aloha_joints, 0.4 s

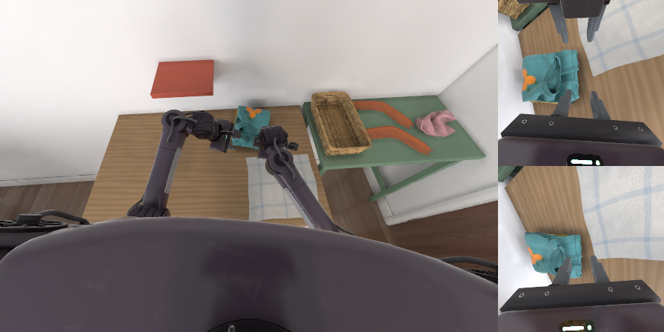R joints 10 2 -36 97 18 -78 -72, 530 -7 129, 45 10 -89, -89 1 -45, 36. L joints 15 10 -4 93 -78 -60 161, 534 111 133, 35 -35 -87, -88 18 -43, 36. Torso joints 817. Base. Camera 120 8 728, 46 5 -88, 10 -99 0
[0.265, 0.168, -0.066, 1.626, -1.364, -1.048, 2.808, 0.33, 0.178, 0.031, -0.637, 1.693, 0.318, -1.360, -1.254, 0.33, 0.817, 0.000, 0.000, 0.000]

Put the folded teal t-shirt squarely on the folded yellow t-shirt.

[0.151, 0.251, -0.167, 1.725, -0.987, -0.990, 2.570, 0.33, 0.117, 0.070, -0.642, 1.719, 0.304, -1.179, -1.255, 0.33, 0.817, 0.000, 0.000, 0.000]
